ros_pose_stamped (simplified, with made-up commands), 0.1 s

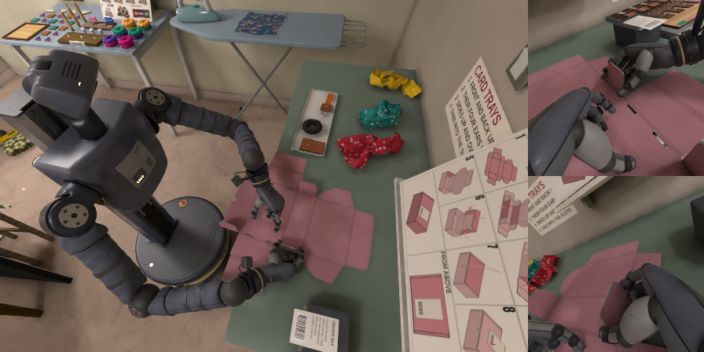R 649 -93 830, 6 91 -41, 100 -7 -1, 35, tips 15 12 125, 15 81 126, 6 43 71, -10 41 63, -21 39 56. L 551 -33 832, -15 -42 -89, -94 33 0, 49, tips 15 -3 125, 15 -91 125, 6 -44 74, -10 -41 66, -22 -39 60. Base. Camera 678 -343 1605, -19 53 -83, 96 27 -6
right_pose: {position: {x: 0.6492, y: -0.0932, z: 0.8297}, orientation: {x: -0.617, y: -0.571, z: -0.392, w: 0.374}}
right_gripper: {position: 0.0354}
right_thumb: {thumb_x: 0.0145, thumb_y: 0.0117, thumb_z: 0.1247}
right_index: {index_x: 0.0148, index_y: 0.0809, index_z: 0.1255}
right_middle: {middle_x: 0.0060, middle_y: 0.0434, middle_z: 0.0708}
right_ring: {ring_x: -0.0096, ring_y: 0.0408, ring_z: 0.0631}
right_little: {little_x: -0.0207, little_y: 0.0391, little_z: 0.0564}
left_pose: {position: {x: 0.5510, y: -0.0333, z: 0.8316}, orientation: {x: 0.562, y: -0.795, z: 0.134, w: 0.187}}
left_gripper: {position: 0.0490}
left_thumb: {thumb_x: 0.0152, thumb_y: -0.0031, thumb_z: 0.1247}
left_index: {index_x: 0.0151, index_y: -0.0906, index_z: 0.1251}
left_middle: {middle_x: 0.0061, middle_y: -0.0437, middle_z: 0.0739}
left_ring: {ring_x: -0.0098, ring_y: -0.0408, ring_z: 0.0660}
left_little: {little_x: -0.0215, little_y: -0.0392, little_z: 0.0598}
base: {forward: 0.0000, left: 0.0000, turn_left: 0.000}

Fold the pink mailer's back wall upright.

right_pose: {position: {x: 0.6608, y: -0.0873, z: 0.8267}, orientation: {x: -0.595, y: -0.591, z: -0.378, w: 0.391}}
right_gripper: {position: 0.0188}
right_thumb: {thumb_x: 0.0155, thumb_y: 0.0172, thumb_z: 0.1242}
right_index: {index_x: 0.0158, index_y: 0.0764, index_z: 0.1250}
right_middle: {middle_x: 0.0060, middle_y: 0.0434, middle_z: 0.0693}
right_ring: {ring_x: -0.0096, ring_y: 0.0408, ring_z: 0.0616}
right_little: {little_x: -0.0207, little_y: 0.0401, little_z: 0.0553}
left_pose: {position: {x: 0.5517, y: -0.0333, z: 0.8310}, orientation: {x: 0.562, y: -0.795, z: 0.133, w: 0.188}}
left_gripper: {position: 0.0485}
left_index: {index_x: 0.0150, index_y: -0.0900, index_z: 0.1249}
left_middle: {middle_x: 0.0062, middle_y: -0.0438, middle_z: 0.0731}
left_ring: {ring_x: -0.0098, ring_y: -0.0408, ring_z: 0.0661}
left_little: {little_x: -0.0213, little_y: -0.0392, little_z: 0.0599}
